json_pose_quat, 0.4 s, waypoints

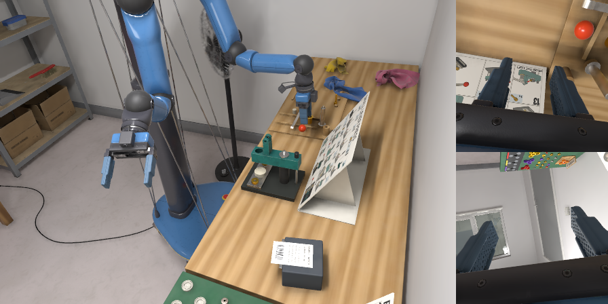R 279 -656 1168, 31 -85 -42, 94 34 0, 94. L 532 98 924, 8 0 -100, 0 100 0, 50. Base. Camera 802 -1102 1717, -37 70 -61, 91 40 -10
{"right": {"position": [0.279, -0.656, 1.168], "rotation": [0.441, 0.484, 0.691, -0.307], "gripper": 0.094}, "left": {"position": [0.532, 0.098, 0.924], "rotation": [0.042, 0.002, 0.999, -0.002], "gripper": 0.050}, "base": [0.000, 0.000, 0.000]}

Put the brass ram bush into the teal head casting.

{"left": {"position": [0.511, 0.256, 0.876], "rotation": [0.000, -0.002, 1.000, 0.002]}}
